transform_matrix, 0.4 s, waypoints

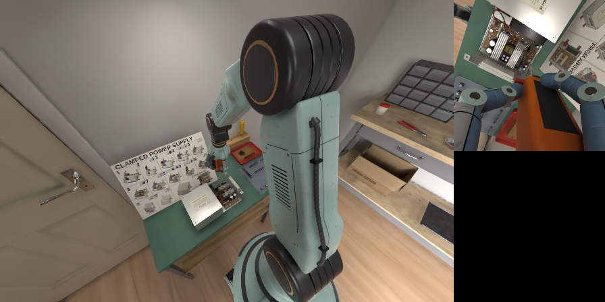R 412 -52 205, 2 2 -100, 100 0 2, 34, tips 0 -15 144, 28 7 145, -21 21 145. Base. Camera 35 165 769, 56 -39 -73, -57 -82 0
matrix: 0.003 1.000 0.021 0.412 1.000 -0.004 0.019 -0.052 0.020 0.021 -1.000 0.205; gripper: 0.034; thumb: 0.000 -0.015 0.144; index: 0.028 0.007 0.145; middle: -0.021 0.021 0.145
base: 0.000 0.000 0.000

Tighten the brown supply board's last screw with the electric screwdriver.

matrix: -0.005 1.000 0.028 0.425 1.000 0.005 0.021 -0.054 0.021 0.028 -0.999 0.176; gripper: 0.018; thumb: 0.000 0.010 0.128; index: -0.011 -0.012 0.120; middle: 0.010 -0.001 0.123
